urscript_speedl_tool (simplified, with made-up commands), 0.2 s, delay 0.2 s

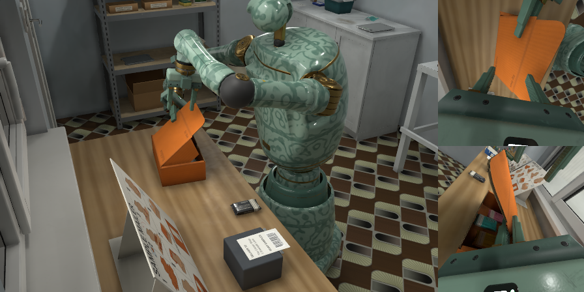R -162 680 1333, 9 26 -96, -61 -75 -26, 8. L -132 589 1256, -17 98 -6, 95 18 26, 65. Base. Camera 827, 0 51 86, 100 1 0

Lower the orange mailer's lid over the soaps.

right: speedl(in_tool([0.000, 0.000, 0.000, 0.00, 0.00, 0.00]), a=5)
right: rq_move(254)
left: speedl(in_tool([0.002, 0.005, 0.006, 0.00, 0.00, 0.00]), a=5)
left: rq_move(104)
set_base([0.000, 0.000, 0.00])
